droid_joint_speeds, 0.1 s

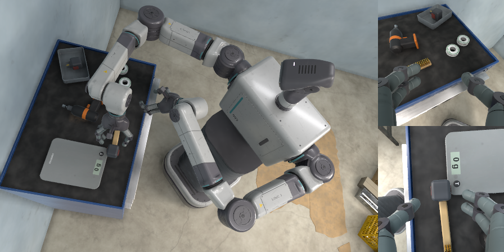R joints 90 65 -77 100 -87 79 -100, 558 -262 110, 24 24 -94, 70 -71 0, 65, tips 0 -42 145, 12 41 146, -12 40 146. L joints 91 -4 -80 95 -117 58 -58, 352 -330 146, 24 -71 -66, -95 -31 0, 64, tips 0 41 145, 12 -40 146, -12 -40 146. Torso joints 278. Camera 704 28 1142, -38 -16 -91, -78 58 23

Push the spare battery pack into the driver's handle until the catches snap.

[-0.04, -0.02, -0.01, -0.01, -0.03, -0.04, 0.00, 0.48, 0.000, 0.000, 0.000, 0.000, 0.000, 0.000, 0.000, 0.000, 0.000, 0.00, 0.00, 0.00, 0.00, 0.00, 0.00, 0.00, 0.49, 0.000, 0.000, 0.000, 0.000, 0.000, 0.000, 0.000, 0.000, 0.000, 0.000]
